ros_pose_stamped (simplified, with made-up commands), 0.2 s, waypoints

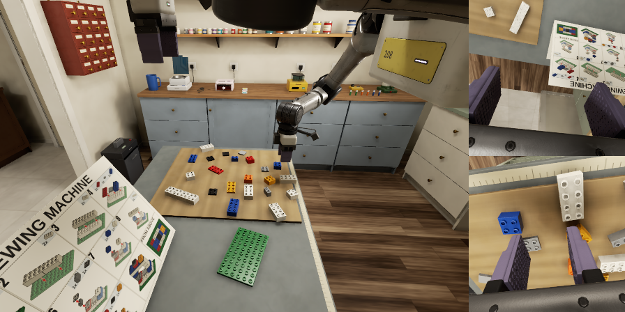R 280 -221 106, 0 -1 -100, -6 100 -1, 43. L 611 49 499, 0 0 -100, 0 100 0, 94. Base. Camera 423 557 549, 6 -86 -50, -100 -7 0
right_pose: {position: {x: 0.2803, y: -0.2214, z: 0.1062}, orientation: {x: 0.030, y: -1.000, z: 0.003, w: 0.000}}
right_gripper: {position: 0.0434}
left_pose: {position: {x: 0.6114, y: 0.0486, z: 0.4988}, orientation: {x: 0.000, y: -1.000, z: 0.000, w: 0.002}}
left_gripper: {position: 0.0940}
base: {forward: 0.0000, left: 0.0000, turn_left: 0.000}

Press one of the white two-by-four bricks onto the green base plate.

right_pose: {position: {x: 0.2677, y: -0.1946, z: 0.0762}, orientation: {x: 0.034, y: -0.999, z: 0.003, w: 0.000}}
left_pose: {position: {x: 0.6135, y: 0.0492, z: 0.5024}, orientation: {x: 0.000, y: -1.000, z: 0.000, w: 0.000}}
